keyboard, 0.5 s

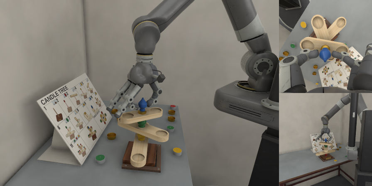R 21 311 691, 0 100 0, -82 0 -57, 37, tips 0 -32 158, 30 125 157, 0 29 160, -30 124 157. Base. Camera 544, 1 34 94, 100 -3 0

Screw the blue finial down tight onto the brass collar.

> d1 q58
